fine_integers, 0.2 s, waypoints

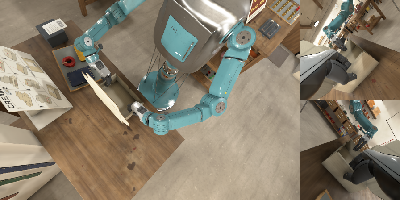R 545 -111 54, 17 22 -96, -4 97 22, 6, tips 16 37 124, 21 58 125, 5 58 125. L 546 118 55, 17 -23 -96, 4 97 -22, 6, tips 16 -36 124, 21 -57 125, 5 -57 126. Base. Camera 716 245 822, -35 -14 -93, -71 68 16
54518,-11053,5402,-366,29517,3325,587,1564,3688,12412,2071,5760,12540,502,5790,12542,54558,11761,5515,243,29469,-3371,581,1566,-3622,12416,2115,-5702,12533,541,-5704,12579,0,0,0

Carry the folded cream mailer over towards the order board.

54526,-11079,5343,-354,29520,3338,775,1560,3599,12357,2012,5836,12506,502,5989,12485,54564,11759,5473,227,29473,-3396,741,1569,-3531,12358,2113,-5847,12475,639,-5905,12523,-2,-1,-1
